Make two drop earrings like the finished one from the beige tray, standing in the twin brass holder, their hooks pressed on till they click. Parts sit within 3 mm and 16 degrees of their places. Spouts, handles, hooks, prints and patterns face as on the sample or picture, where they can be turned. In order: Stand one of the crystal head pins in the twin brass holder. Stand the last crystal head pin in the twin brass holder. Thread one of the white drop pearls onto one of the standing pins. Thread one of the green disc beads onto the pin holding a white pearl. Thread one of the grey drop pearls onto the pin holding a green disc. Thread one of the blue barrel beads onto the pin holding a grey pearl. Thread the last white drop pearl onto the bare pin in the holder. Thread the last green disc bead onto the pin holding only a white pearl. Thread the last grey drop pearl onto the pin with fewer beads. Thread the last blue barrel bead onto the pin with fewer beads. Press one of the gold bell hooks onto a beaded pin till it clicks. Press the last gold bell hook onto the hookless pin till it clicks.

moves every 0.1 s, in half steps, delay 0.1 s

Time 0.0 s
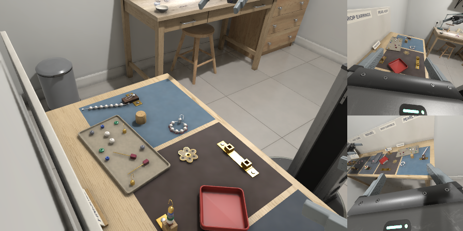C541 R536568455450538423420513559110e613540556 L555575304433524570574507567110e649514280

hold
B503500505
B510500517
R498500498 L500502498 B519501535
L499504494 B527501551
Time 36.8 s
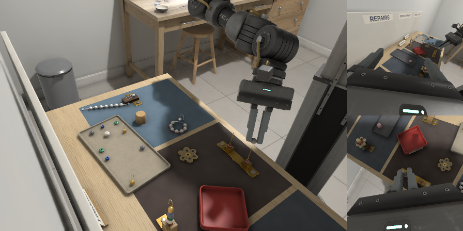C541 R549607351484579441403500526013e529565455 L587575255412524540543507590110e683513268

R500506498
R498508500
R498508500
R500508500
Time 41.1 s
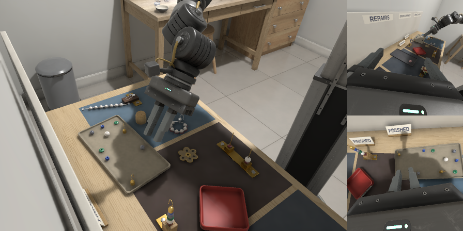C541 R489609356460579454425501566020e518557458 L587575255412524540543507590110e683513268

R382510513500526500500e480490474
R390514512500524500500e481490470
R403522511500522500500e485492470
R433530510502516502500
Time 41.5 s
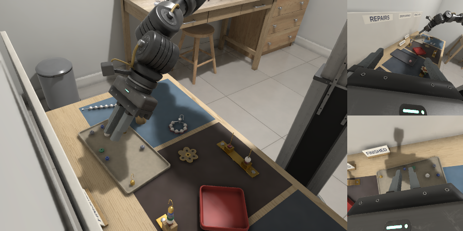C541 R463613359452579463439500579020e514555451 L587575255412524540543507590110e683513268

R465534505500510502500
R490526501
R500512502
hold
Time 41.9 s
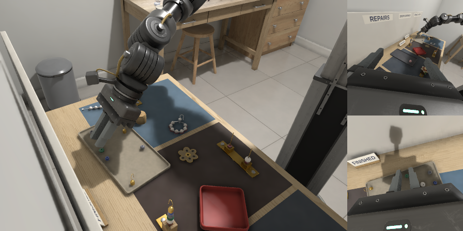C541 R459618359449579465443500582020e513555448 L587575255412524540543507590110e683513268

hold
hold
R500518498
R502534496
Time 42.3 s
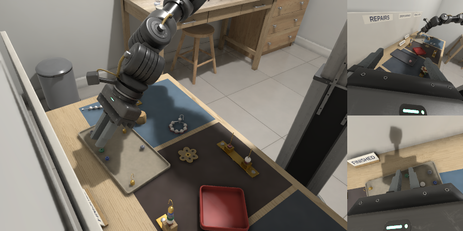C541 R459619359449579465443500582020e513555448 L587575255412524540543507590110e683513268

R502538496
R500526500
R500514502
hold
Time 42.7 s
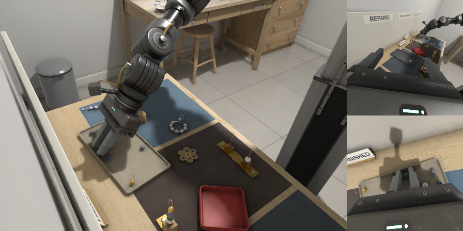C541 R459625359449579465443500582020e514556446 L587575255412524540543507590110e683513268

hold
R500500500500500500480
hold
hold
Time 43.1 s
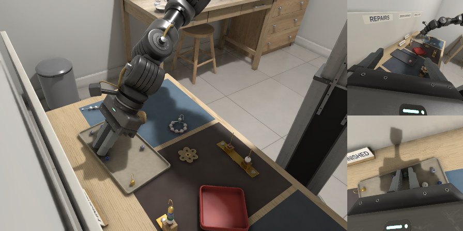C541 R459625359449579465443500582012e514556446 L587575255412524540543507590110e683513268

hold
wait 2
R502476498500498500500
R510450497500494502500
R533434491498486504500
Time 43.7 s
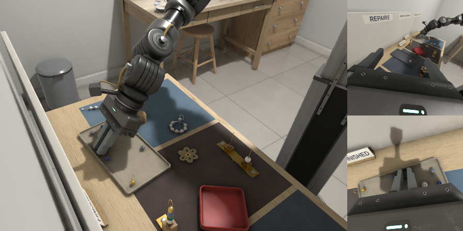C541 R459622359450578464442500581012e513555448 L587575255412524540543507590110e683513268

R562434486496482504500e502498538
R586446480495478506500e513504535
R603464476495476506500
R613480475493476505500
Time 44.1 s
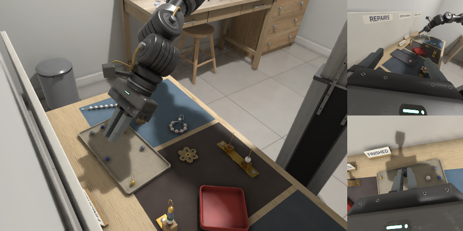C541 R470611356452576457433500574012e514555454 L587575255412524540543507590110e683514268

R615486477493476505500
R616488483493476505500
R616488487494476503500
R619488495498476500500e525514514
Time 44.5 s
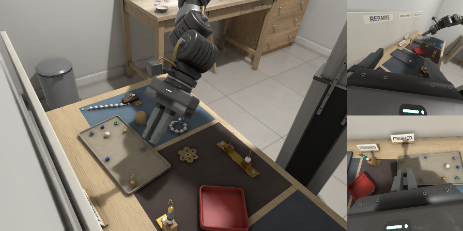C541 R497606351458572445420500560012e518557459 L587575255412524540543507590110e683514268

R619488499504476498500e525516508
R620490505506476497500e524514506
R617490511507476495500e522512506
R619492517509476495500
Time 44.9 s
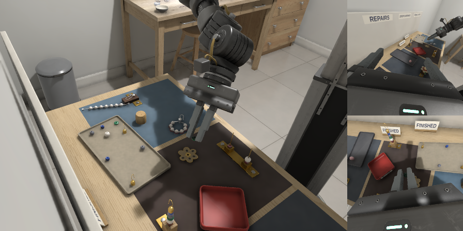C541 R518604352467573440412500548012e522559461 L587575255412524540543507590110e683513268

R617494521508476497500
R609498520506478497500
R595504519506482497500
R563514512504488498500
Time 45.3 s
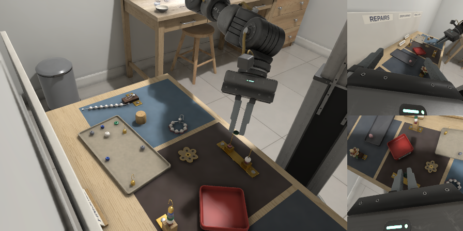C541 R542603356480577440405500532012e528563462 L587575255412524540543507590110e683513268

R532520505502494500500
R510516501
hold
hold
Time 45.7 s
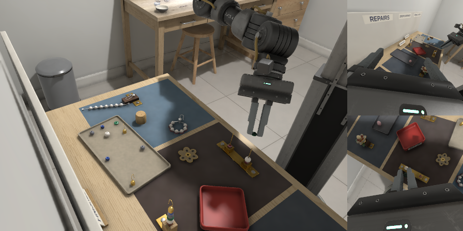C541 R551606357484579440404500527012e533565462 L587575255412524540543507590110e683513268

hold
R495502487
R492502473
R491504465
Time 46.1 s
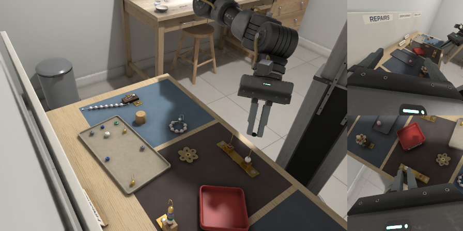C541 R550606356483578440404500527012e533566460 L587575255412524540543507590110e683513268

R493506467
R494508479
R499506492
R500506500
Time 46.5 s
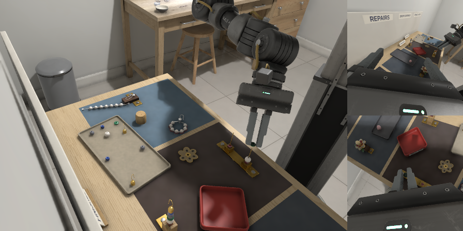C541 R549608350483579440404500527012e532566456 L587575255412524540543507590110e683513268

R500508500
R500510500
R500508500
R500508500
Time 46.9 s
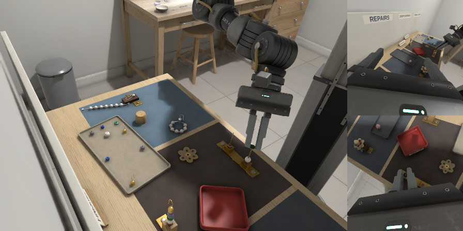C541 R549609350483579440404500527012e533566456 L587575255412524540543507590110e683513268

R500508500
hold
R500502502
hold
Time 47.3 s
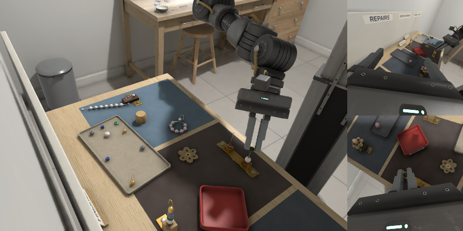C541 R549611350484579440404500527012e533567456 L587575255412524540543507590110e683513268

hold
R500516500
R500532500
R502536500
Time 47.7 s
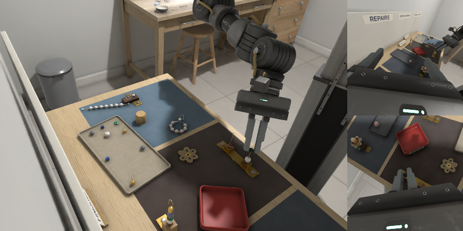C541 R549614350484579440404500527012e533567456 L587575255412524540543507590110e683513268

R500528500
hold
R500504500
hold
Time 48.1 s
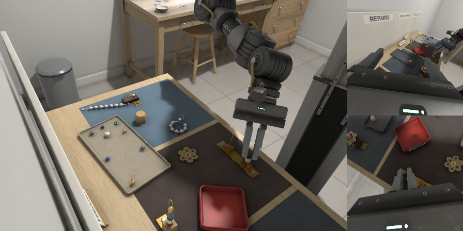C541 R549617350484579440404500527012e534567456 L587575255412524540543507590110e683513268

hold
hold
R500500502500500500510
R500500502500500500507
